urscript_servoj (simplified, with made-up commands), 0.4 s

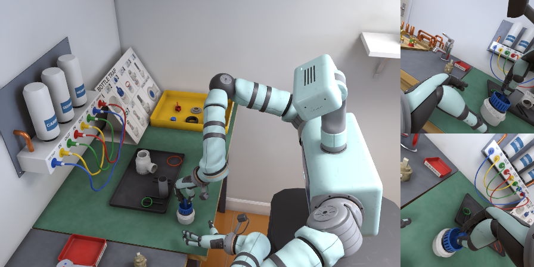R joints 116 33 -99 110 -144 99 -88, 490 -8 92, 0 -2 -100, 96 -29 0, 7, tips 13 27 105, 18 47 105, 4 46 105. L joints 71 53 -104 136 116 105 -25, 436 69 51, 54 -78 -31, -82 -57 0, 80, tips 13 7 104, 18 -86 105, 3 -86 105. Torso joints 182. Base. Camera 343 818 991, 9 -80 -60, -99 -11 0
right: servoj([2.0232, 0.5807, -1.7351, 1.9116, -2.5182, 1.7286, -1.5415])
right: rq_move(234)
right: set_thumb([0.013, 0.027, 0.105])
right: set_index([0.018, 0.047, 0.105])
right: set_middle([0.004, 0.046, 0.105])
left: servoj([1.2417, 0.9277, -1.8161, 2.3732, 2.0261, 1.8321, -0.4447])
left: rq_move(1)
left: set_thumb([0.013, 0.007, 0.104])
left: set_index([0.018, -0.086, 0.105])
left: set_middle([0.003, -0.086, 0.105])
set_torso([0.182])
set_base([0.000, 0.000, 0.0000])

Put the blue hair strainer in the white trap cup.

right: servoj([1.9947, 0.5734, -1.7520, 1.9183, -2.5617, 1.7114, -1.4974])
right: rq_move(255)
right: set_thumb([0.013, 0.032, 0.103])
right: set_index([0.018, 0.044, 0.104])
right: set_middle([0.004, 0.043, 0.104])
left: set_thumb([0.013, 0.007, 0.105])
left: set_index([0.018, -0.086, 0.106])
left: set_middle([0.003, -0.085, 0.105])
set_base([0.000, 0.000, -0.0001])
